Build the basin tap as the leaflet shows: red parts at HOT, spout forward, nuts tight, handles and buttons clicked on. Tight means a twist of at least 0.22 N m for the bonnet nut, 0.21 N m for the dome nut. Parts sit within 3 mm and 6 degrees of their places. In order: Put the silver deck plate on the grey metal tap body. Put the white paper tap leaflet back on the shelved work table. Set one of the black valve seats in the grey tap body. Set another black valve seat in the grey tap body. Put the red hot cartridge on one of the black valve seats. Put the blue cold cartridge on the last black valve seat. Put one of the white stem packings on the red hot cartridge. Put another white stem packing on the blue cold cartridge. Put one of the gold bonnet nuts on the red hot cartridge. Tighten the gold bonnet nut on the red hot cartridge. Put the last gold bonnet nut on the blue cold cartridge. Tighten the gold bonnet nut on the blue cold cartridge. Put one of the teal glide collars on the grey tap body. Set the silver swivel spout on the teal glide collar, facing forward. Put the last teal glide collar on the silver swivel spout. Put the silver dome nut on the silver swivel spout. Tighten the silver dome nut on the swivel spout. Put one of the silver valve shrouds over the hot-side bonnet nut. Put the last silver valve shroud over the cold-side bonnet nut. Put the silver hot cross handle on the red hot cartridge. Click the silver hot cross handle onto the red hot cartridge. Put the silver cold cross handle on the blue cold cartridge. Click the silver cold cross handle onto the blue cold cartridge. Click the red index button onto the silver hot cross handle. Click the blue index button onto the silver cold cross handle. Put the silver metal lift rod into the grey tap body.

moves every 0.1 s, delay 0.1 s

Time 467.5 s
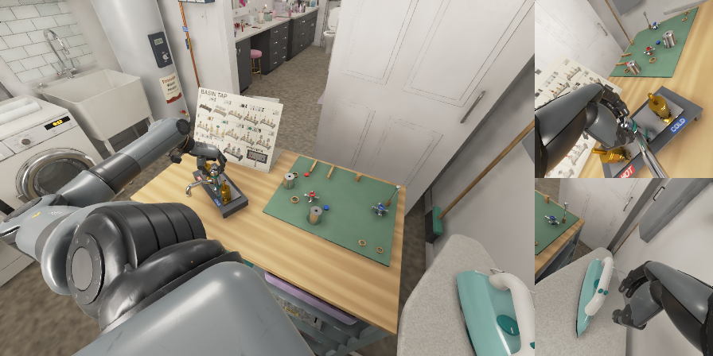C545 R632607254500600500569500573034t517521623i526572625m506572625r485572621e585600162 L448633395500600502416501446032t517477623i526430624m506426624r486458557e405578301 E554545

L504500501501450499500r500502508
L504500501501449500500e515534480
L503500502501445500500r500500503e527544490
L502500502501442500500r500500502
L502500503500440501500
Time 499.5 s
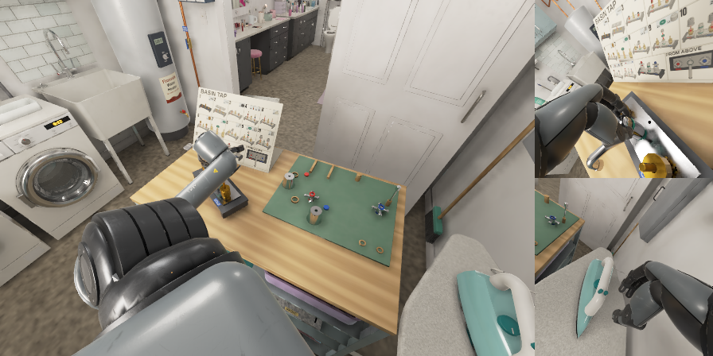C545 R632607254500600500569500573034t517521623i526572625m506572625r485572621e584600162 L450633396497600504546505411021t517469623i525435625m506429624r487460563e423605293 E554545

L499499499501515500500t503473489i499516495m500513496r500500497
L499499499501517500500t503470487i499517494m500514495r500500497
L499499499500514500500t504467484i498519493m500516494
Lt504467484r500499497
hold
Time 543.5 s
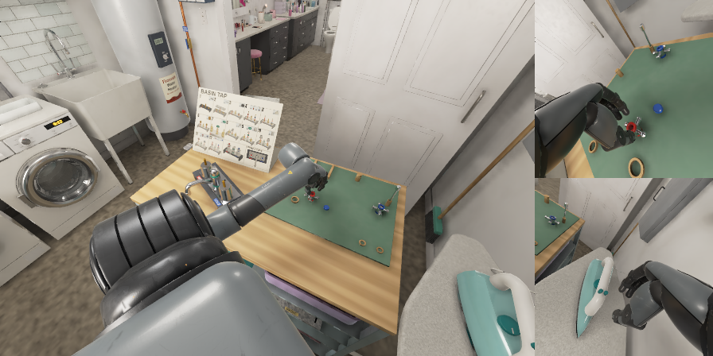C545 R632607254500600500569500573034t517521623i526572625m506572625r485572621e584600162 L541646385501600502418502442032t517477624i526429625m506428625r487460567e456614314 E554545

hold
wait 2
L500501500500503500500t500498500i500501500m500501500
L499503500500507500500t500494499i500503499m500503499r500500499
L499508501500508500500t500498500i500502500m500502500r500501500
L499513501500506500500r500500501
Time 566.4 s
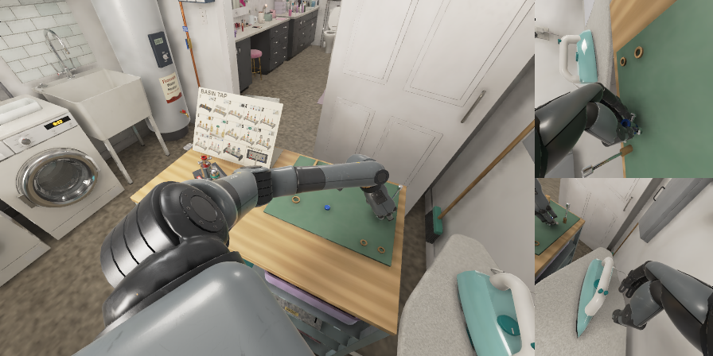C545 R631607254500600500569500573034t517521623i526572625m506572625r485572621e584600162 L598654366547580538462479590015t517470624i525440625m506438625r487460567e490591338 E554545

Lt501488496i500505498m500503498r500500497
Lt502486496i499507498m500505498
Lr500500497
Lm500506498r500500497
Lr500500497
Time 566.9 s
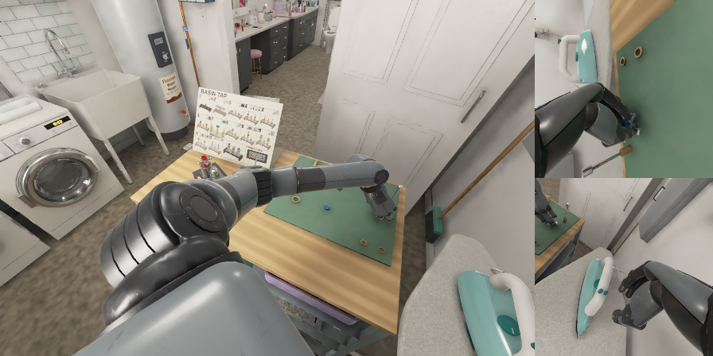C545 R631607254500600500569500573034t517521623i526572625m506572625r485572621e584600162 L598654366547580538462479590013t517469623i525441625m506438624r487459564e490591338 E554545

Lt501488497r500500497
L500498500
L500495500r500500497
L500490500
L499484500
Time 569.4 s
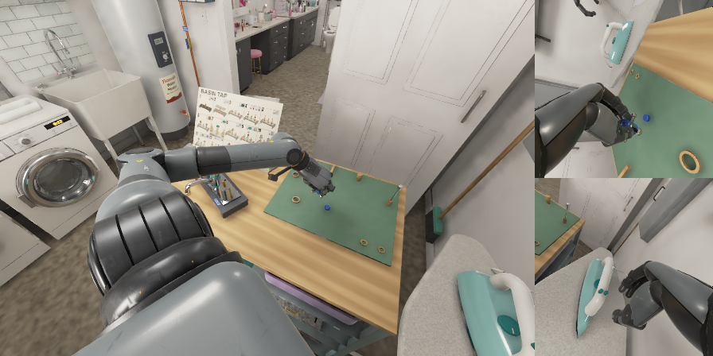C545 R631607254500600500569500573034t517521623i526572625m506572625r485572621e584600162 L539634374527590534417504555013t516469624i525441625m506438624r486457556e433577335 E554545

L445488508492488503500
L446489508492489503500
L445489507492489503500
L445489506492489504500
L444489506492489504500
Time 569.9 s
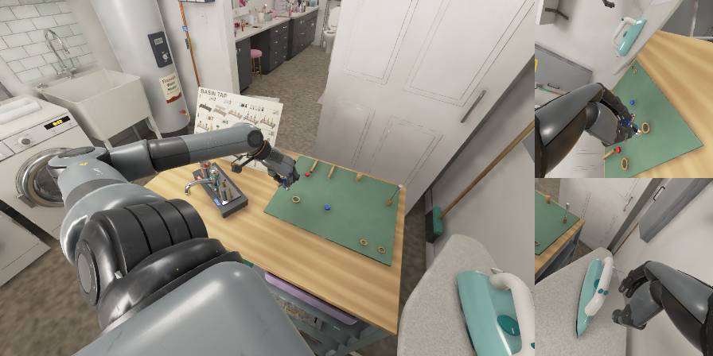C545 R631607254500600500569500573034t517521623i526572625m506572625r485572621e584600162 L510628377516595525407507535013t516469624i525441625m506438624r486457556e415568323 E554545

L444490506492488504500
L443490505491488504500
L444489505491489503500
L445490505492489503500e491509477
L445491504492489503500e493511478
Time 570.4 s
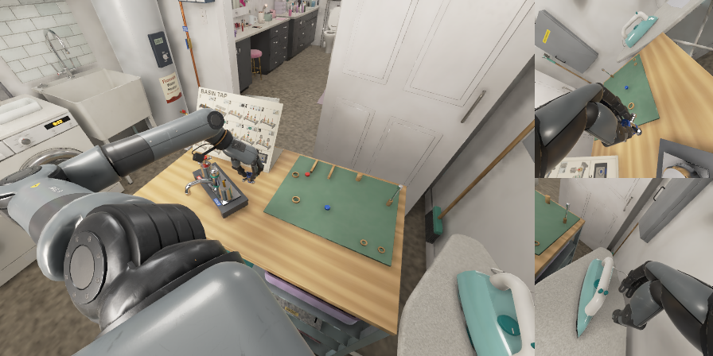C545 R632607254500600500569500573034t517521623i526572625m506572625r485572621e584600162 L480621379506599513401504514013t516469624i525441625m506438624r486457556e405567308 E554545

L452494503493491503500e497514483
L461498503494493503500e499512488
L477505502496495502500
L491509501t503488497
L498507500
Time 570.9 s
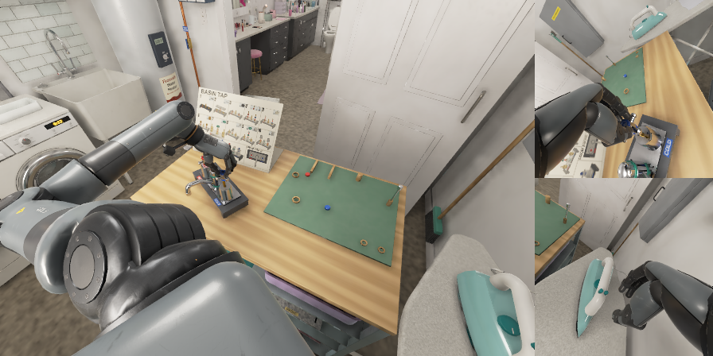C545 R632607254500600500569500573034t517521623i526572625m506572625r485572621e584600162 L461620380501600505400501501013t516469624i525441625m506438624r486457556e403572300 E554545

L500503500
hold
hold
L499499501499502500500
L499499501498503500500
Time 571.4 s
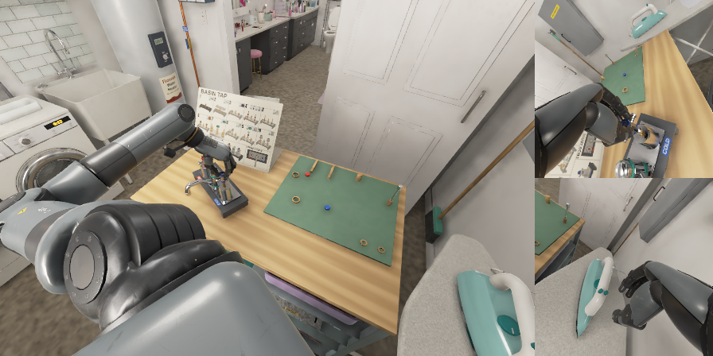C545 R631607254500600500569500573034t517521623i526572625m506572625r485572621e584600162 L460622380501600504400501500012t518469624i525441625m506439624r486457556e403573300 E554545

L499500501498502500500
hold
hold
Lt500488496i499508497
hold
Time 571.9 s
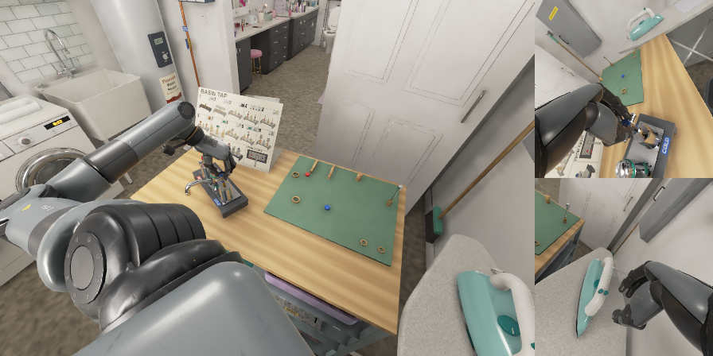C545 R631607254500600500569500573034t517521623i526572625m506572625r485572621e584600162 L460622380501600502400501503012t518469624i525441625m506439624r486457556e404573302 E554545

L500502499500501501500
L499504499
L499506499
L500508500
L500510500
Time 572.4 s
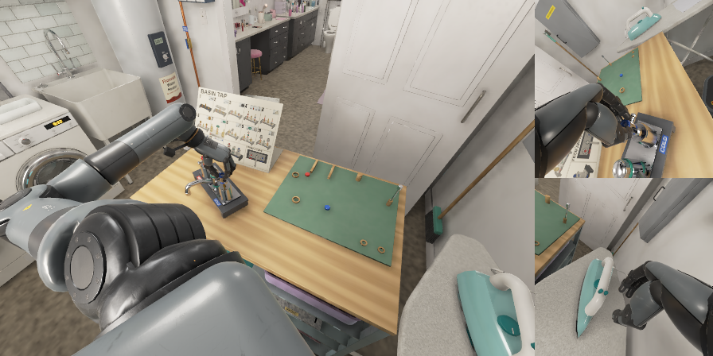C545 R631607254500600500569500573034t517521623i526572625m506572625r485572621e584600162 L459624380500600502400500504012t516469623i524442625m506439624r486457556e404573302 E554545

L500510500
L500509500
L500506500
hold
L500500499
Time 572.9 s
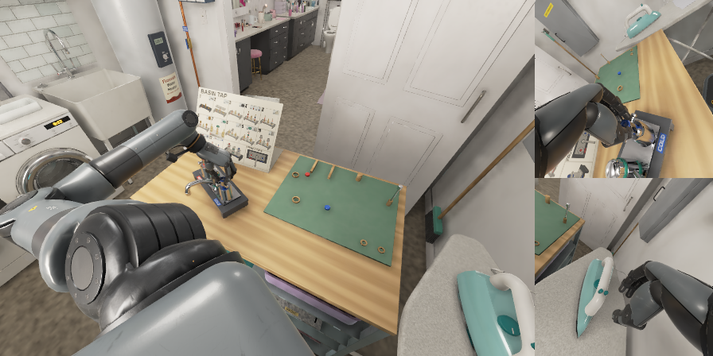C545 R631607254500600500569500573034t517521623i526572625m506572625r485572621e584600162 L459628380500600502400500504012t516469623i524442625m506439624r486457556e405575302 E554545

hold
Lt503487497i500506498
hold
hold
hold
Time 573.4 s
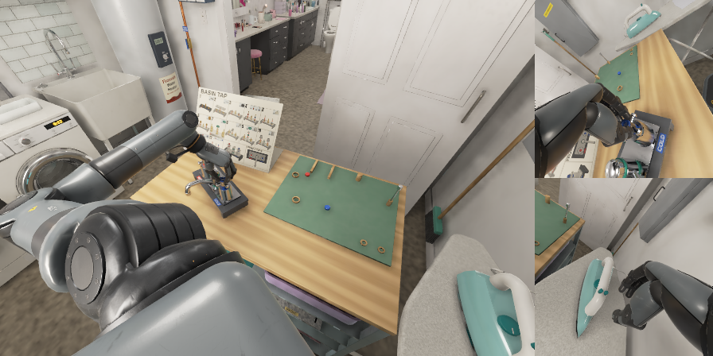C545 R631607254500600500569500573034t517521623i526572625m506572625r485572621e584600162 L459628380500600502400500504012t517469624i525441625m506439624r486457556e405575302 E554545

Lt501494499i500503499m500503499
Lt499500500i500501500m500501500
Lt500501500i500499500m500499500
Lt500501500i500498500m500498500
Lt500502500i500498500m500497500
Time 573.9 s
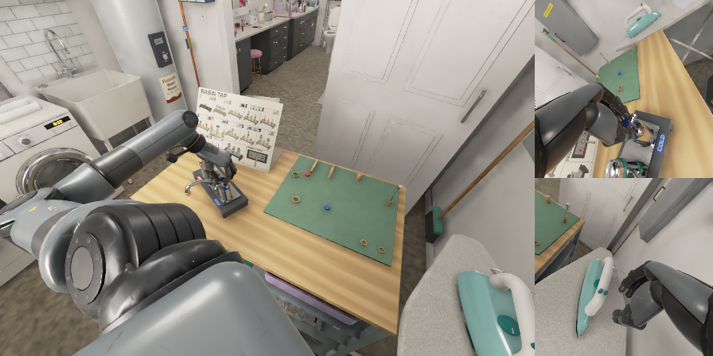C545 R631607254500600500569500573034t517521623i526572625m506572625r485572621e584600162 L459628380500600502400500504016t517471624i525440625m506438625r486457556e404575302 E554545

Lt500502500i500497500m500497500
Lt500504500i501494500m500496500r500502504
Lt500502500m500498500r500501505
Lt500500499r500501505
Lr500501506
L500499500r500501505
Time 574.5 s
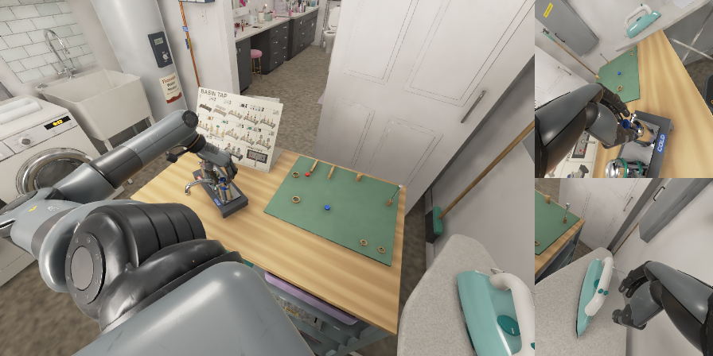C545 R631607254500600500569500573034t517521623i526572625m506572625r485572621e584600162 L459628380500600502400500504024t517474624i525433625m506433625r487458561e404575302 E554545

L500497500499500501500r500501504
L500494501r500501502
L500491502499500501500
L500491501r500500501
hold
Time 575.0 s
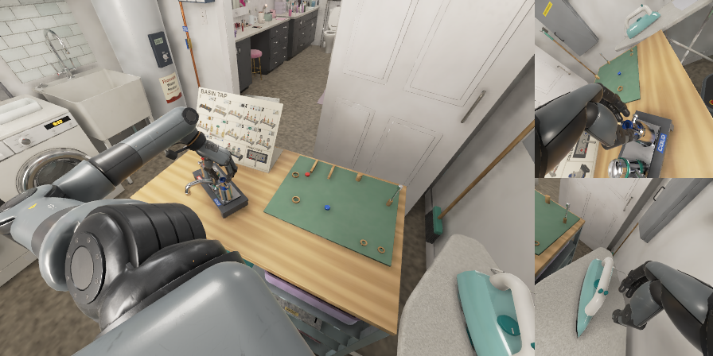C545 R631607254500600500569500573034t517521623i526572625m506572625r485572621e584600162 L459626381499600501400499504023t517473623i525433625m506434625r487460566e405574303 E554545

hold
hold
Lt500498500i500505499m500503500
Lt500496500i499507499m500505500
L500501500m500505500
L500501500500500501500t500497500i500505500m500505500
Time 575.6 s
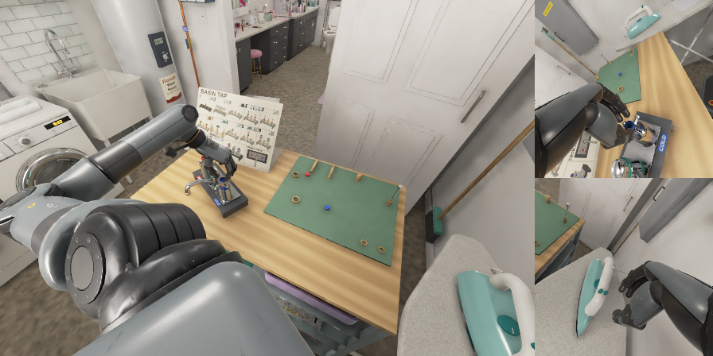C545 R631607254500600500569500573034t517521623i526572625m506572625r485572621e584600162 L459625381499600500400499504019t517472623i525437625m506436625r487460567e404573303 E554545

L500501500t500497500i500504500m500505500
L500501500t500497500i500504500m500505500
L500503500t500497500i500505500m500505500
L500505500t500496500i500504500m500506500
L500506500i500505500m500505500
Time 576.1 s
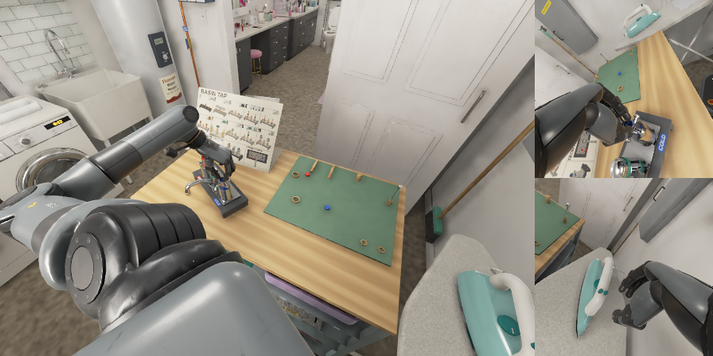C545 R631607254500600500569500573034t517521623i526572625m506572625r485572621e584600162 L459625381498600500400498504008t517467623i524443624m506443625r487460567e405573303 E554545

L499508500t500496500m500504500
L497510500t500501500i500501500m500499500
L496512500t501492498i500502499m500502499r500500499
L496514501t501491497i500502498r500500498
L496515501t501490497i500503498r500500497
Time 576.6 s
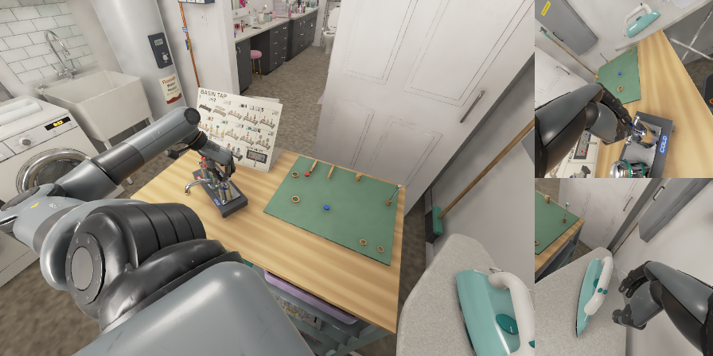C545 R631607255500600500569500573034t517521623i526572625m506572625r485572621e584600163 L460626381498600502400498504002t517466624i524448625m506448623r487460567e404574304 E554545

L497514500t501491497m500502500r500500497
Lt501490497i500505499r500500497e499500498
Lt502489496i500505498m500503499
L497514501
Lt502487496i500506498r500499499
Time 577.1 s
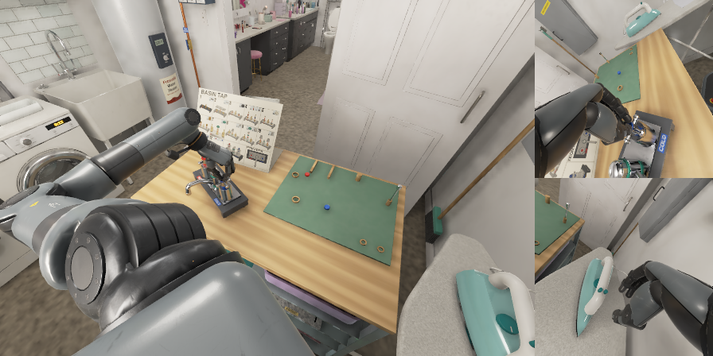C544 R631607255500600500569500573034t517521623i526572625m506572625r485572621e584600163 L460627382498600502400498504000t516464623i524447624m506451622r487459562e404573305 E554545

Lt502486496m500502500r500499499
L498515501
Lt503484495i499508497m500502499r500500499
L497516501t503483494m500502498
hold
Lt503481493i499509496m500503498r500500499
hold
Lt503479492i499510496r500499499
L498512501
L498507501t504478491i499512495m500504498r500499499
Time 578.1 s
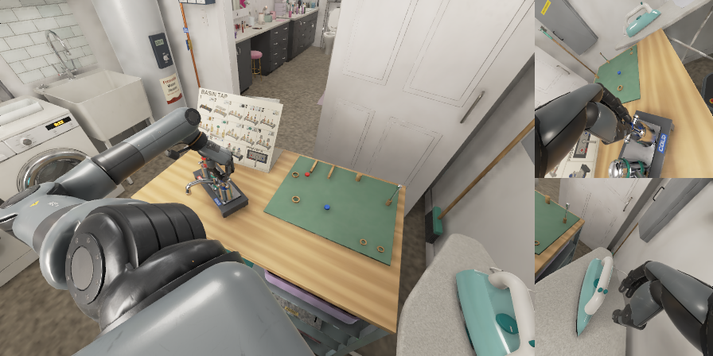C544 R631607255500600500569500573034t517521623i526572625m506572625r485572621e584600164 L460627382498600502400498504000t516463623i524447624m506454621r487458560e405573305 E554545

L498500501t504477490r500500499
L498493500
L499489500t504476489i499514494m500504497r500500499
L499487500m500505496
L500493499t503479490i499515494m500508496r500500499
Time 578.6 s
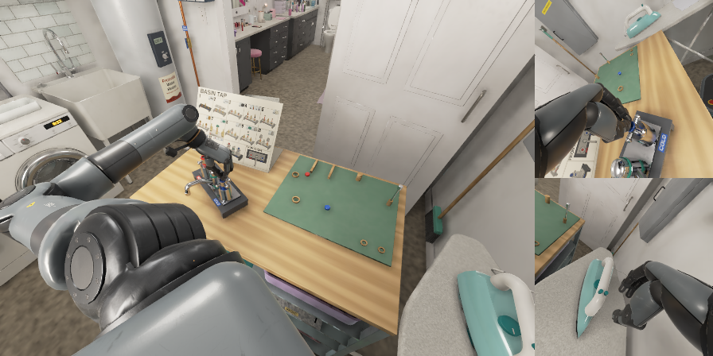C545 R631606254500600500569500573034t517521623i526572625m506572625r485572621e584600162 L459625380498600500400498504000t517456621i524448624m506453621r487458559e404573303 E554545

Li499515493
Lt503478489i499516493m500509496r500500499
Lt503477489r500499499
Li499516493
Lt503480490i499515493m500507496r500499498
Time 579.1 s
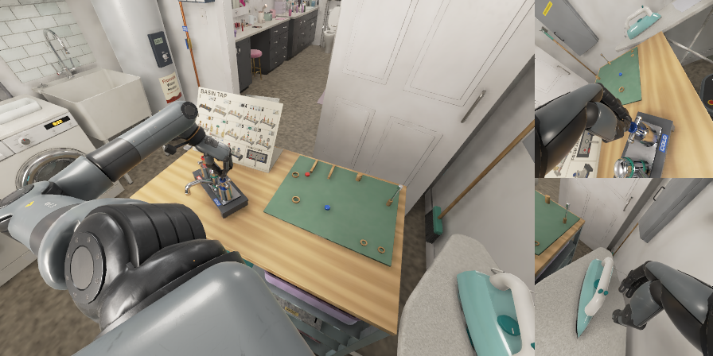C545 R631607254500600500569500573034t517521623i526572625m506572625r485572621e584600162 L459623381498600500400498504000t517456621i524448624m506454621r486458557e404572303 E554545

Lt502487494i499511496m500504498r500499498e502507499
Lt500495498i499507498m500500501r500499498e507521497
Lt499503500i500502499m500496502r500499498e513534496
L501501499t499504501i500501500m500496503r500500501e518538497
Lt499503500m500496502r500501503e521537499
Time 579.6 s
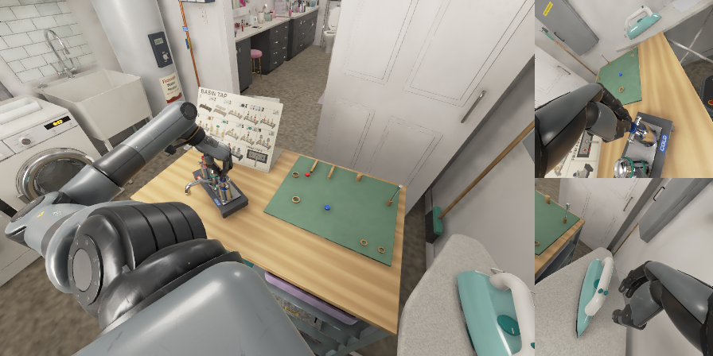C545 R631607254500600500569500573034t517521623i526572625m506572625r485572621e584600162 L459622381498600501400498504000t517458622i524448625m506453622r486456555e407580303 E554545

L501501499r500502504e524534501
L501501499499501500500r500502504e521527502
Lt501495499i500503499m500502499r500501503e511513502
L500500501500500500500t502483494i499509496m500508496
Lt504473487i499515493m500513492r500499500
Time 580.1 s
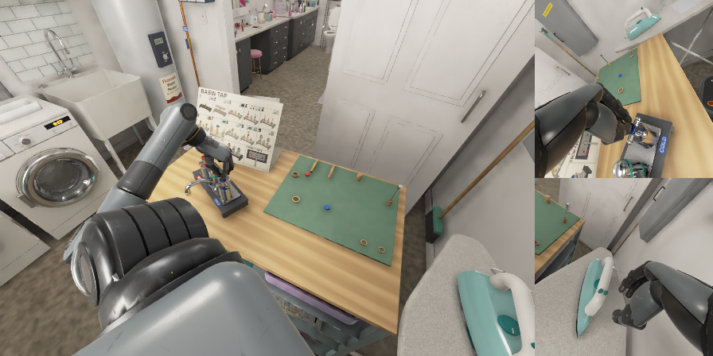C545 R631607254500600500569500573034t517521623i526572625m506572625r485572621e584600162 L459623381498600500400498504000t516461622i524448625m506449624r487459559e417596302 E554545

Lt503481491i499511495m500510495r500499497
L500500499t502490495i499506497m500505497
L501497500t501494496i500504498m500502498r500500499
L502491501t500506500i501492502m500491501r500501504
L511492505500493500500t499518502i501484502m500485502r500501505
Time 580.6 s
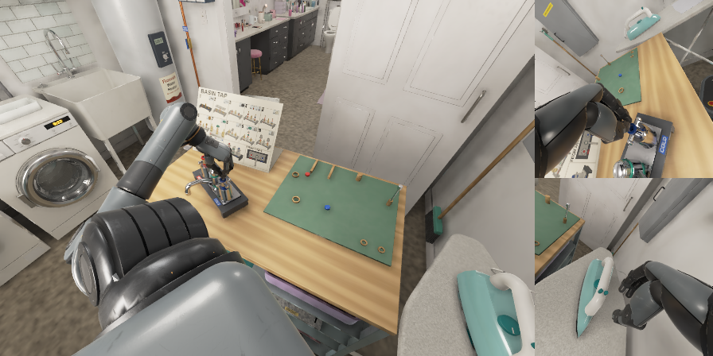C545 R631606254500600500569500573034t517521623i526572625m506572625r485572621e584600162 L460622381498600500400498504000t516457620i524449624m506451623r486458557e417595303 E554545

L526501512500482500500t499523502i502480501m500481502r500501505
L536509517500473500500t500518502i502483500m500483501r500501505
L542512519500469500500i501491499r500501505
L543514520500468500500t501502501i500497499m500495500
L543514520501468500500m500499500
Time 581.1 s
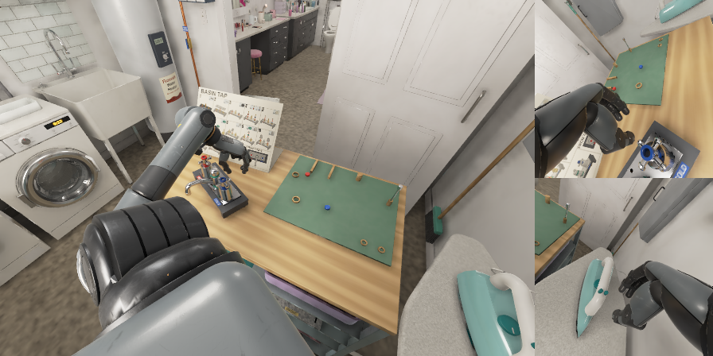C545 R632606254500600500569500573034t517521623i526572625m506572625r485572621e585600162 L471623386498600500403498475032t516478622i526428626m506431625r487459564e422599304 E554545

L543513520501468500500i500501500e527518506
L544513520501468500500t500499500i500501500e533520508
L545514520501467501500e537519510
L544513520502468501500e542517512
L544513520502468500500t501499501i500501500m500501500
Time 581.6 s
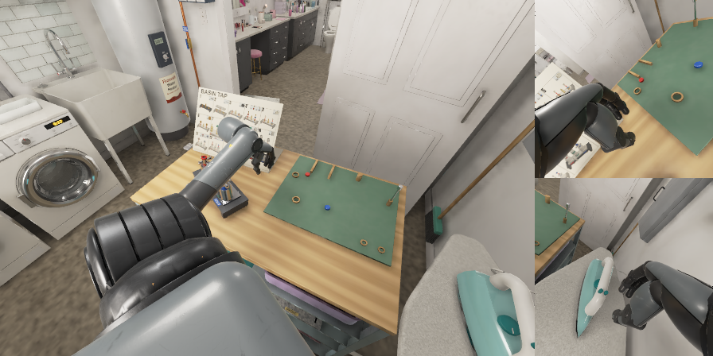C545 R632607254501600500569500573034t517521623i526572625m506572625r485572621e584600162 L496631399499600499439499421034t516479623i526428625m506428625r487460567e437608309 E554545

L544513519502468500500
R500500500 L544513519502468501500
L545513519501468501500
L545512519501468500500
L544512519502468500500
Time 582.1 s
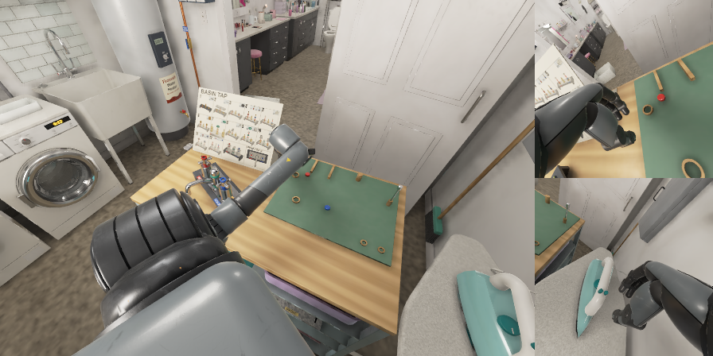C545 R632607254501600500569500573034t517521623i526572625m506572625r485572621e584600162 L519638410500600501494501400032t517478624i526429625m506429625r487460567e465613317 E554545

L542512518502469501500
L540512517501470501500
L531512513501477501500
L516513506501488501500
L505511502
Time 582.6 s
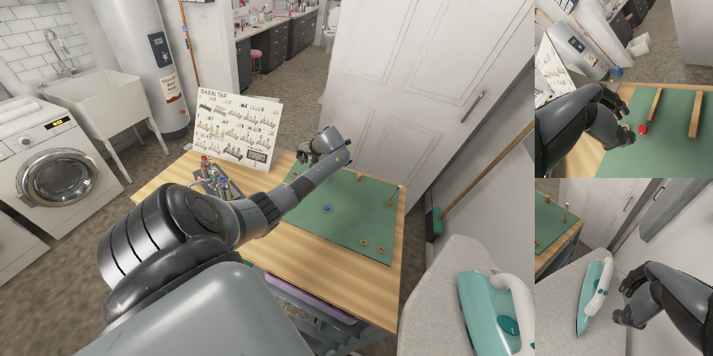C545 R631607254500600500569500573034t517521623i526572625m506572625r485572621e584600162 L540645420499600502546502411032t517478624i526429625m506429625r487460567e496602326 E554545

L500505500501500499500
L499501500
hold
hold
L500506499t500496499i500503499m500502499r500500499
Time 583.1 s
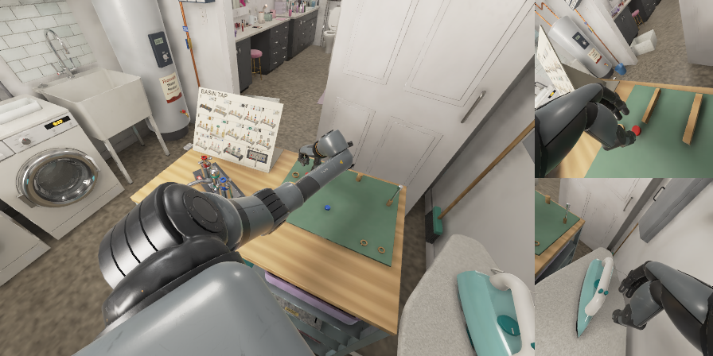C545 R632607254500600500569500573034t517521623i526572625m506572625r485572621e585600162 L541648420500600503548503413032t517478624i526429625m506429625r487460567e498601326 E554545

L500513499t500492498i500505499m500504499r500500498
L500520499t500497499i500502499m500502499r500500499
L500523499t500494499i500503499m500503499r500500499
L500519499t500503501i500498501m500499501r500500501
L500512499m500499501
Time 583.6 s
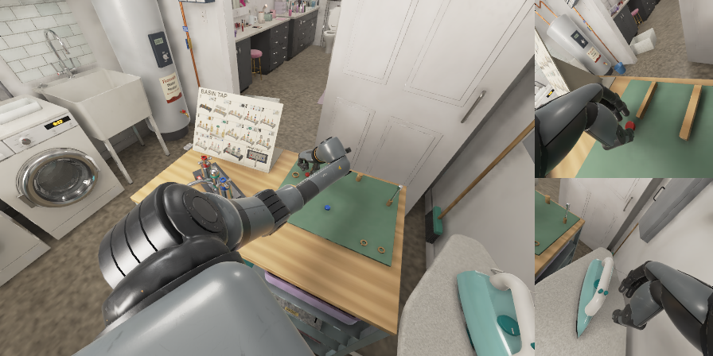C545 R632607254500600500569500573034t517521623i526572625m506572625r485572621e584600162 L541654420499600503548503412024t517473623i525432624m506432624r487460566e499601326 E554545

Li500498501
hold
hold
Lt499502500
L500501500t499498500i500504500m500503500
Lt500496500i499506500m500505500
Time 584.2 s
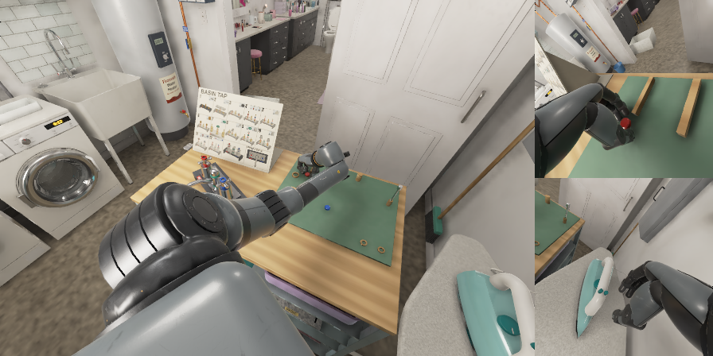C545 R632607254500600500569500573034t517521623i526572625m506572625r485572621e584600162 L541659420500600503548503412026t517474623i526431625m506431625r487460567e499601325 E554545

Lm500505500
Lt500496500i499506500m500505500
Lt500496500i499506500m500505500
Lt500496500i499506500m500505500
Lt499500500m500506500
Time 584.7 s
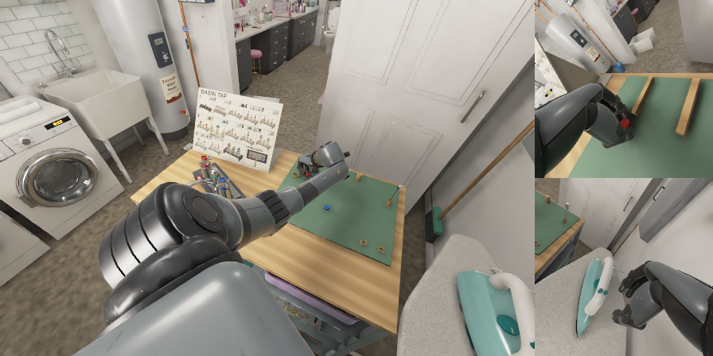C545 R632607254500600500569500573034t517521623i526572625m506572625r485572621e584600162 L541659420500600503548502412016t517471624i525439625m506438625r487460567e499601326 E554545

L499501501500500501500t500497499i500503499m500501499
Lt501492498i500504498m500502498r500500498
Lr500500497
Lm500503499
L500499500i500504499r500500497
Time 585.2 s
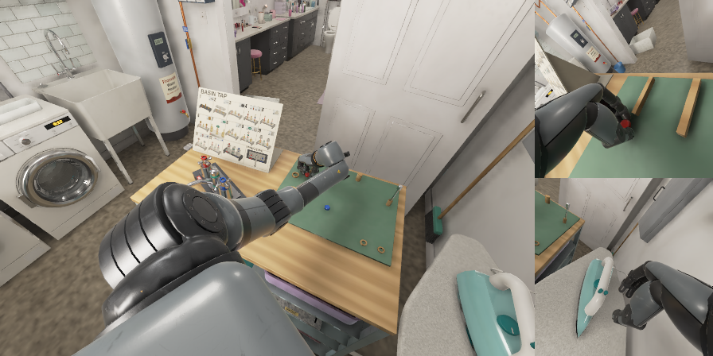C545 R632607254500600500569500573034t517521623i526572625m506572625r485572621e584600162 L541658420499600503548503412014t517471624i525441625m506440624r487460565e499601326 E554545

L500495500
L500490500t500492498r500500497
L500487500
L500488500r500500497
L500492500
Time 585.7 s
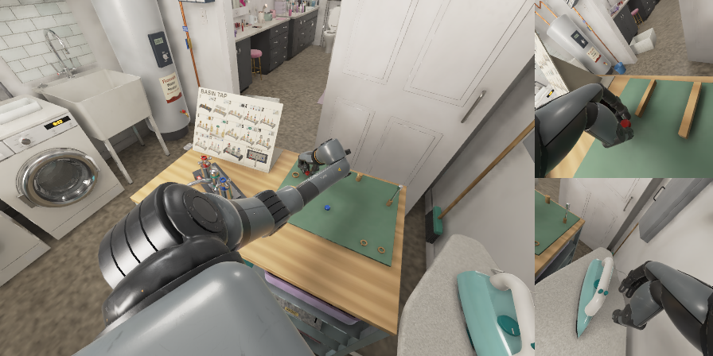C545 R632607254500600500569500573034t517521623i526572625m506572625r485572621e584600162 L541655419499600503548503412013t516470624i525441625m506440625r487460561e499602325 E554545

L500496500
Lr500499499
hold
hold
L499495500
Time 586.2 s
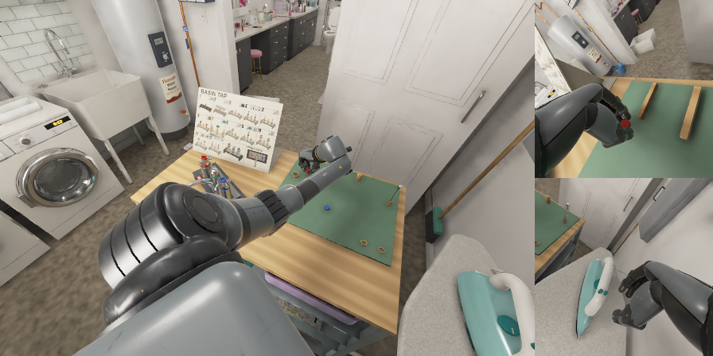C545 R632607254500600500569500573034t517521623i526572625m506572625r485572621e584600162 L541653420499600503548503412013t516470623i525441625m506440625r487459558e498602326 E554545

L496490500500501500500
L485487499500507500500
L471486498499513500500
L458485497499519499500e449521492
L449484497499523499500e440518491
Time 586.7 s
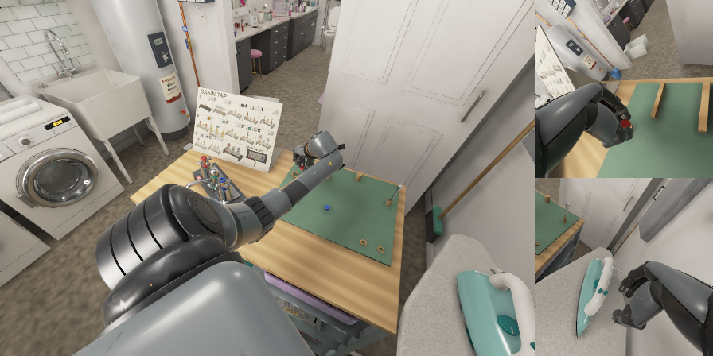C545 R631607254500600500569500573034t517521623i526572625m506572625r485572621e584600162 L533647419499600502536503407013t516470623i525441625m506440625r487459558e490606324 E554545

L444484497499525500500t502492499r500499499
L444484497500525500500
L445484497500525500500
L446484497499525500500
L444484497499525500500
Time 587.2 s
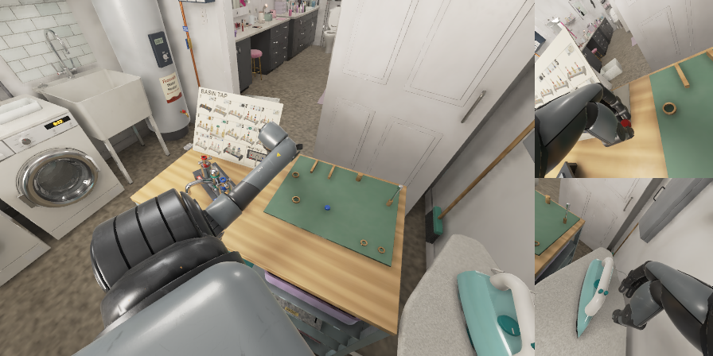C545 R632607254500600500569500573034t517521623i526572625m506572625r485572621e584600162 L503637416499600503490503401013t517470624i525441625m506440625r487458558e459612318 E554545

L444484496499525500500
L444483496500525499500
L445483497500525499500
L445483497499525500500
L444483497499525500500
